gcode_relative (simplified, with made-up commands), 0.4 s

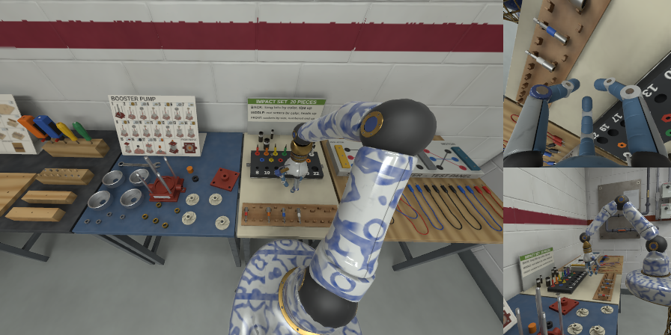R 451 -3 76, -17 1 -98, 98 5 -17, 26, tips 0 -22 147, 18 11 147, -18 11 147. Base. Camera 16 154 728, 63 2 -78, 3 -100 0

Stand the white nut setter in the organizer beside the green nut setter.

G91 G1 X-45.9 Y-18.4 Z-7.8 A-1.1 B15.3 C-1.4 S27.0
